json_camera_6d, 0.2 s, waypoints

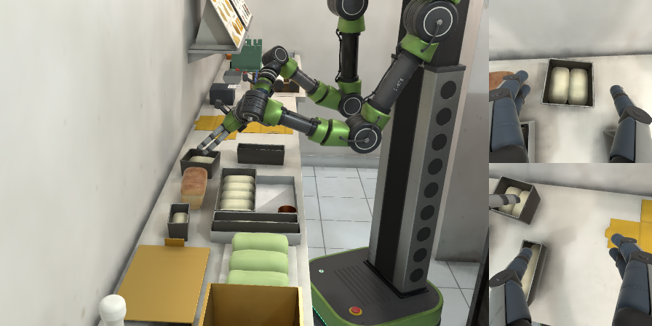R -3 -175 1847, -57 79 23, -19 -40 90, 119, tips 0 -69 146, 12 68 147, -12 68 147. L -113 -71 1673, -71 56 43, 23 -40 89, 124, tips 0 71 145, 12 -70 146, -12 -70 146. Base. Camera 726, 1 -91 -41
{"right": {"position": [-0.003, -0.175, 1.847], "rotation": [-0.802, -0.466, -0.373, -0.186, -0.398, 0.898], "gripper": 0.119, "thumb": [0.000, -0.069, 0.146], "index": [0.012, 0.068, 0.147], "middle": [-0.012, 0.068, 0.147]}, "left": {"position": [-0.113, -0.071, 1.673], "rotation": [-0.671, -0.726, -0.151, 0.228, -0.397, 0.889], "gripper": 0.124, "thumb": [0.000, 0.071, 0.145], "index": [0.012, -0.070, 0.146], "middle": [-0.012, -0.070, 0.146]}, "base": [0.000, 0.000, 0.000]}

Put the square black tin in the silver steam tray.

{"right": {"position": [-0.003, -0.175, 1.847], "rotation": [-0.802, -0.467, -0.373, -0.186, -0.398, 0.898], "gripper": 0.119, "thumb": [0.000, -0.069, 0.146], "index": [0.012, 0.068, 0.147], "middle": [-0.012, 0.068, 0.147]}, "left": {"position": [-0.129, -0.046, 1.687], "rotation": [-0.672, -0.725, -0.151, 0.228, -0.397, 0.889], "gripper": 0.124, "thumb": [0.000, 0.071, 0.145], "index": [0.012, -0.070, 0.146], "middle": [-0.012, -0.070, 0.146]}, "base": [0.000, 0.000, 0.000]}
